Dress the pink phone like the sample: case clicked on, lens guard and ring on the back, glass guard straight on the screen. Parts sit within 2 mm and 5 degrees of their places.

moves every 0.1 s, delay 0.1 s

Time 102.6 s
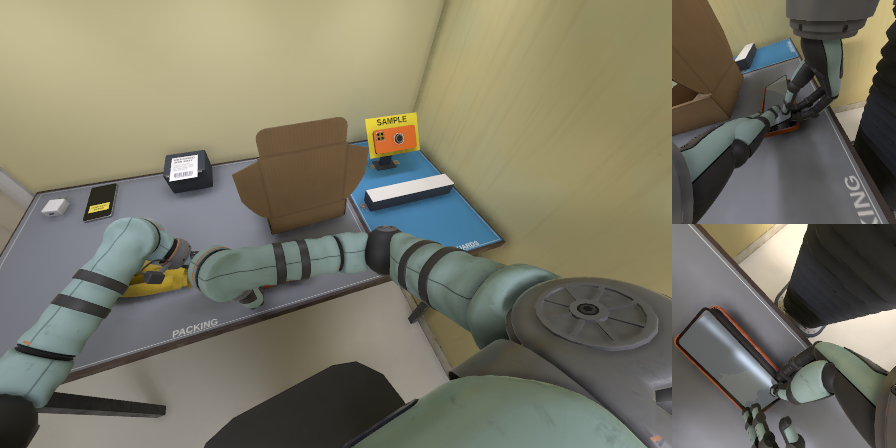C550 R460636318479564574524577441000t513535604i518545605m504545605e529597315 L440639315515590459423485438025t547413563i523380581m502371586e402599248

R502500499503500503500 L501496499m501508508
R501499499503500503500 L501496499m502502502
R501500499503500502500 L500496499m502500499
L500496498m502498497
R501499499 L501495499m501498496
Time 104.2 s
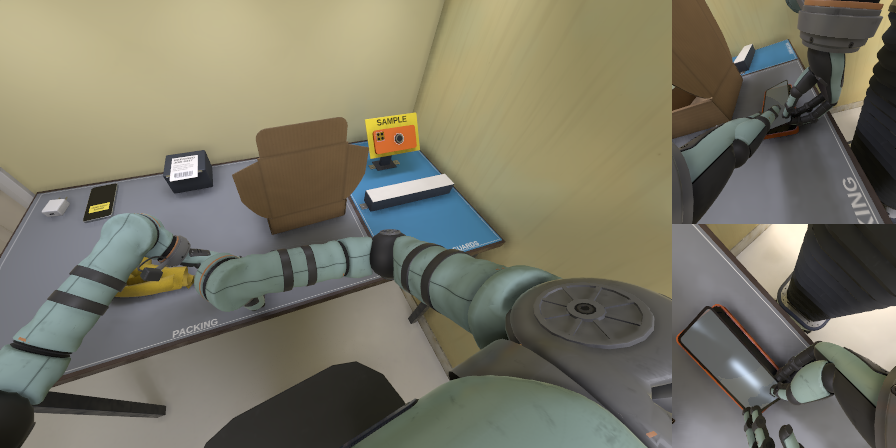C550 R460636318476558578519581445000t513535604i518545605m504545605e532599315 L440637314514590458422484440025t547413563i523380581m504372586e401598249

hold
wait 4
L500500500500501500500
L500501501
L500501501500501500500
hold
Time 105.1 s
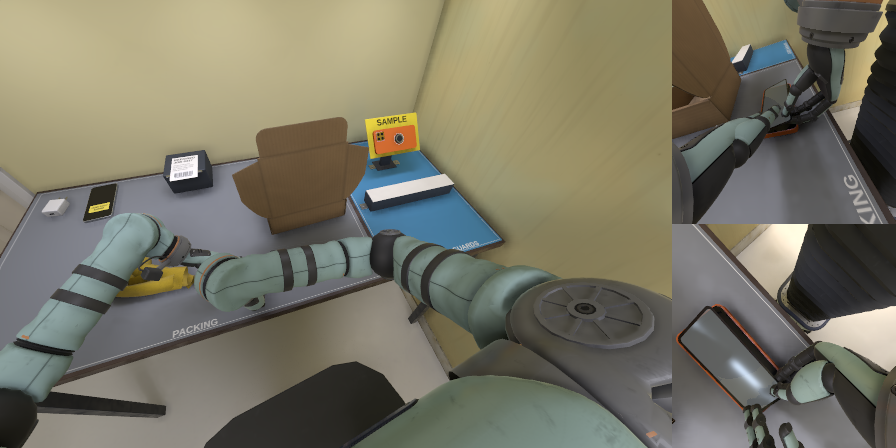C550 R460636318476558578519581445000t513535604i518545605m504545605e532599315 L440638315513590458421484441025t547413563i523380581m504371586e402597250

R500498500499500498500t501503499i499497499m500497498 L501500499
R500497500498500497500 L501501499
R500498500497500497500 L501502500m499500500
R500498500497500497500
R500497500498500498500 L501500499
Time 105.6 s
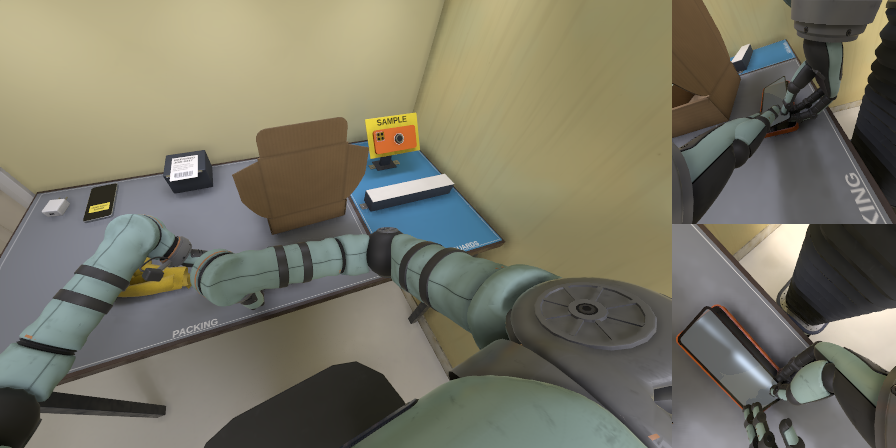C550 R460636318479562576523578442000t513535605i517545605m504545605e530598315 L440639315514590458420485441025t547413563i523380581m504371585e402598250

R500497500498500498500 L500501499500500501500
L500502499m499501501
L501502499
L501503498
L501503498m498502503
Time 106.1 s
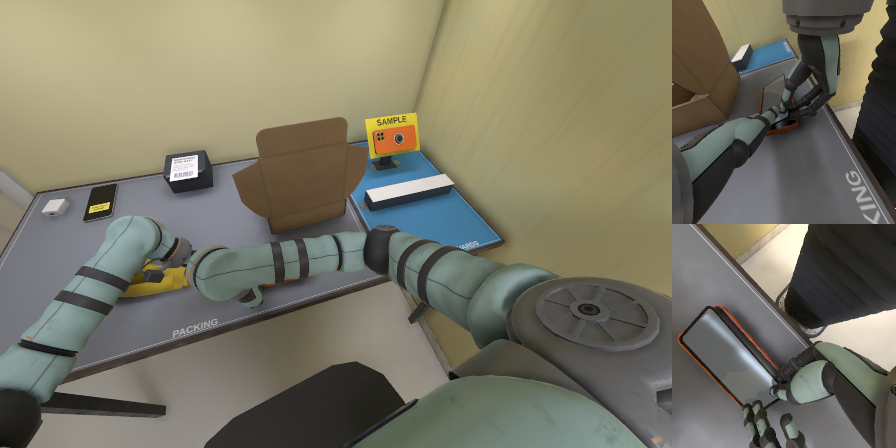C550 R459636319480564574525576440000t513535605i517545605m504545605e529597316 L439640315514590459421485441026t547413563i523380581m505370583e403598250

hold
L501502499m497503504
Rt501504498m499499499
Lm496504505
hold
Lm495505506
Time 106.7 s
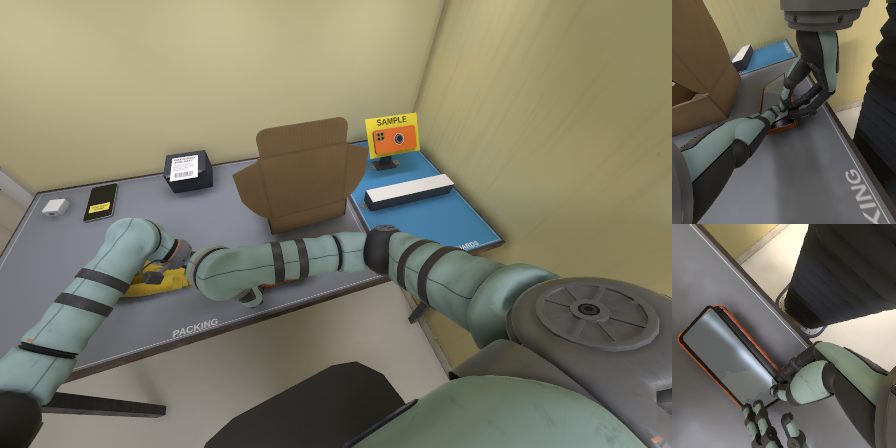C550 R459636319480564574525576440000t513535604i517545605m503545604e529597316 L439640315514590460420486441026t547413563i523380581m505369583e403599249

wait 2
Lm495506506
hold
Lm495507507
Rt500504500 Lm495508508
Lm494507508
hold
Lm495507508
R501499500500499500500 Lm495509509
R502499500500498500500
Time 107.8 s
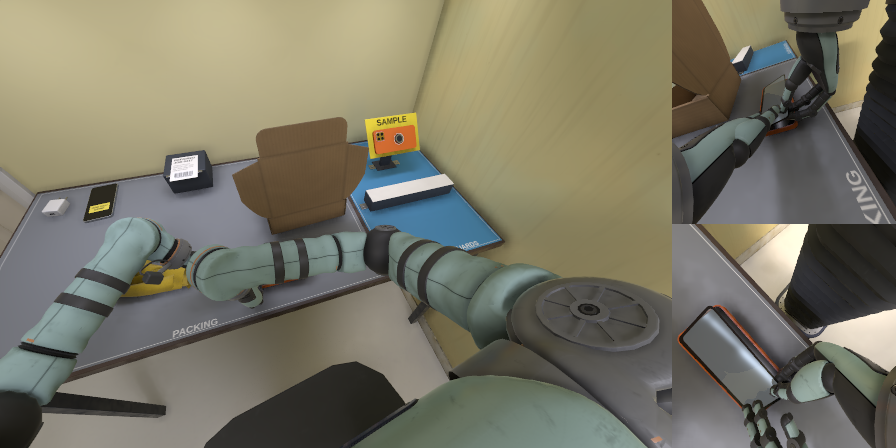C550 R459636319480564574525576441000t513535605i517545605m503545605e529597316 L439640315515590460420487441026t547413563i523380581m504370584e403599249

R502498500500498500500 Lm495509509
Lm495509509
hold
R501499500
Lm495510510
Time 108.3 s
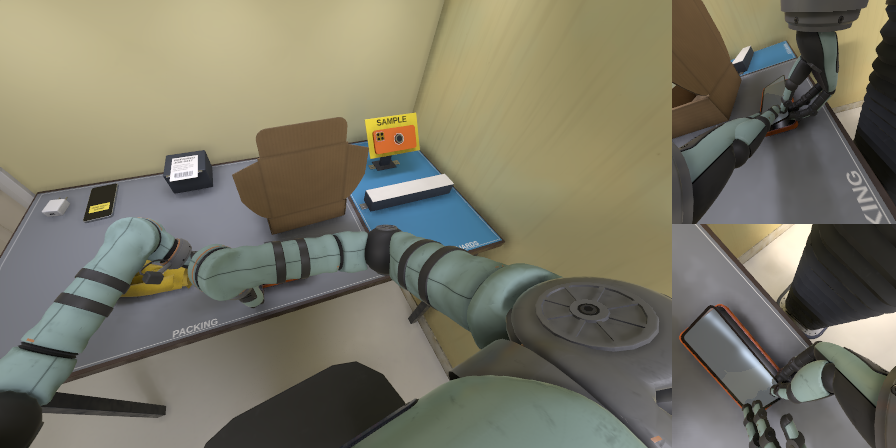C550 R459636319479564574526576441000t513535605i517545605m503545605e529597316 L439640315515590460420487441025t547413563i523380581m504370584e403599249

Rt500503498
hold
hold
Lm495510510
hold
hold
Lm495511510
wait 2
R500498500t500502499i500498499m500499500 Lm495510510
R500497501t501500500i500500501m500501500 Lm495511511
R500496502t500499500i500501500
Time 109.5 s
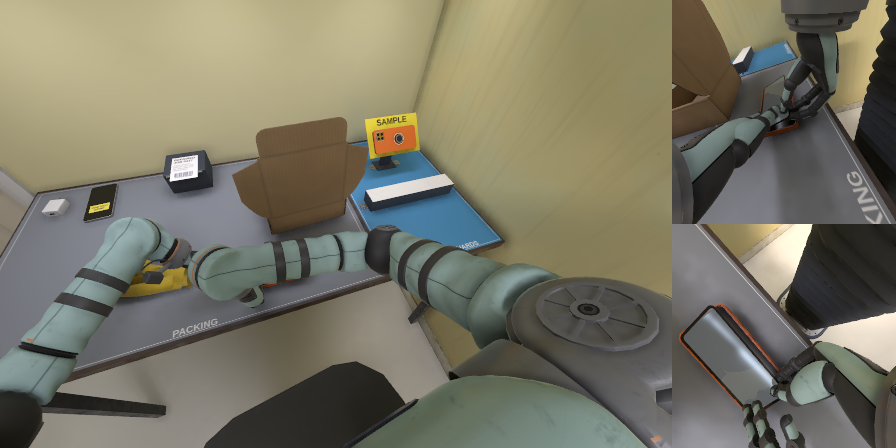C550 R459636319479564574526576441000t512535604i517545605m503545605e529597316 L439640315515590460420487441025t547413563i523380581m504371585e403599249

Ri500500499
R500497501t500498500i500500499m500501500
R500497501t500498500i500503499m500502500 Lm495511510
Rt500494500i500507499m500506500
R501498498t500494500i500507498m500507500 Lm496511510
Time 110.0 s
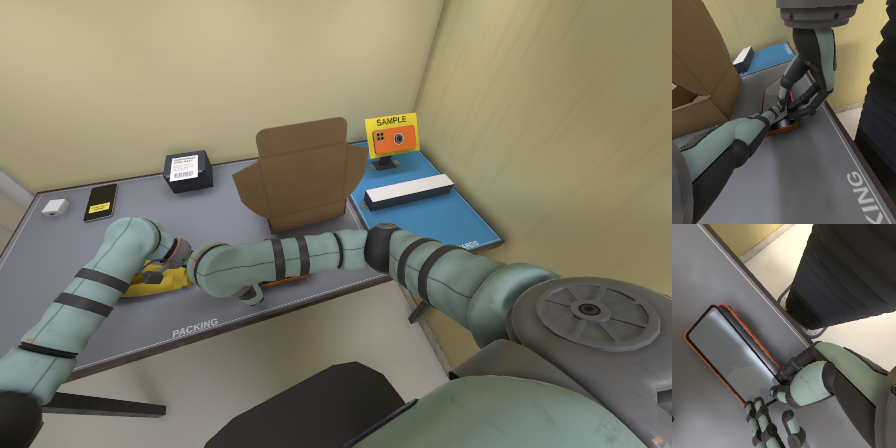C550 R459635319479564574526576441003t513533604i517549606m503548605e529596316 L439640315515590460420487441025t547413563i523380581m503371586e403599249

R501498496m501506500
R502498495i501503499m501504500
R502498495
R502498495t500499501i501499500
R502498495i500498500m500499500 Lm494509509
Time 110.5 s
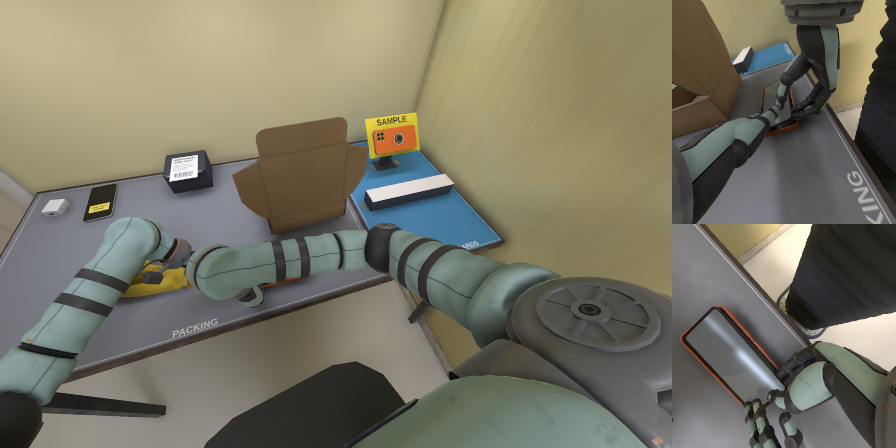C550 R459635318479564574526576441016t512527604i518556604m504556605e529596316 L439640315515590460420487441024t547413563i523380581m504372586e403599249

R502498495i500497500m500498500
R501498496i500497501m500496500
R501498497
R501498498 Lm495509508
R502499497 Lm495508508
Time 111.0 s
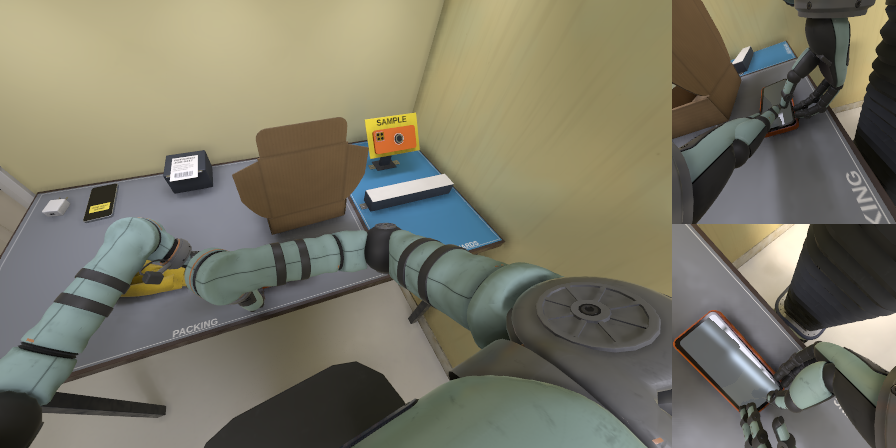C550 R460634316479564574526576441014t512526605i518553605m504553605e529596317 L439640315515590460420487441024t547413563i523380581m504372587e403599249

R502499496
R502498495 Lm494508507
R502498493 Lm494509508
R503498492
R502498495e500503498 Lm495508507
